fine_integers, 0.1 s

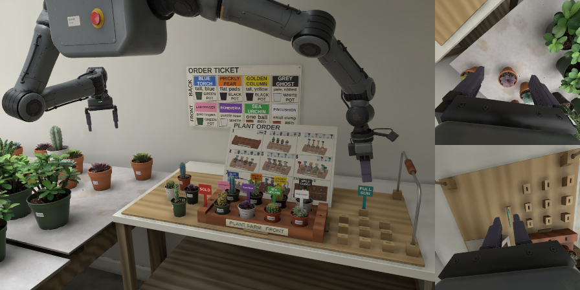R 421 -655 150, 3 -17 -99, -98 -17 0, 26. L 213 347 272, 0 0 -100, -82 58 0, 94. Base. Camera -712 -786 567, 82 51 -27, 52 -85 -3
42138,-65479,15017,23196,-19440,1974,2624,21277,34656,27186,14429,-27896,-3,9400,0,0,0

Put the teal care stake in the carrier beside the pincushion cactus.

41997,-65496,14018,23187,-19442,1988,2624,21285,34650,27190,14429,-27895,0,9400,1,1,0
